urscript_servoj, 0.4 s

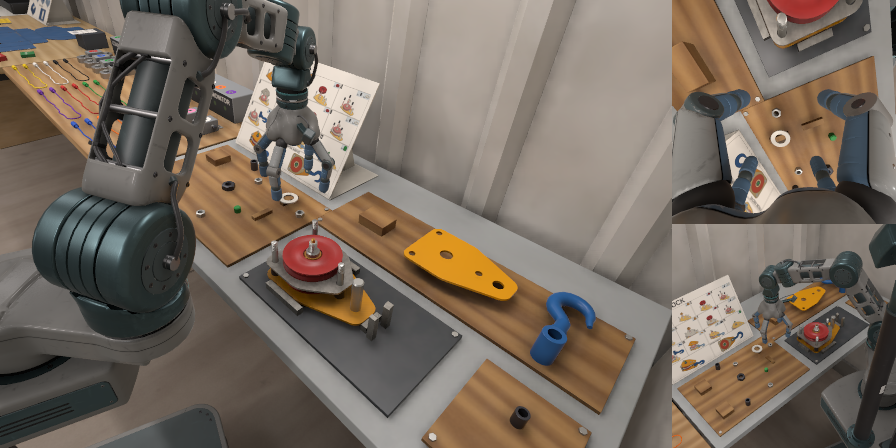R joints 32 -77 32 84 0 64 -86, 512 223 111, -1 -1 -100, -65 76 0, 121, tips 0 -70 157, 70 0 158, 0 70 158, -70 0 158. Torso joints 580. Base. Camera 252 -461 540, 38 70 -60, 90 -44 5
servoj([0.5597, -1.3467, 0.5587, 1.4678, 0.0036, 1.1243, -1.4980])
rq_move(63)
set_thumb([0.000, -0.070, 0.157])
set_index([0.070, 0.000, 0.158])
set_middle([0.000, 0.070, 0.158])
set_ring([-0.070, 0.000, 0.158])
set_torso([0.580])
set_base([0.000, 0.000, 0.0000])

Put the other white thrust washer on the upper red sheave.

servoj([0.3905, -1.2436, 0.7369, 1.3237, 0.0031, 1.0809, -1.4331])
rq_move(64)
set_middle([0.000, 0.069, 0.158])
set_ring([-0.070, 0.000, 0.157])
set_base([0.000, 0.000, -0.0004])
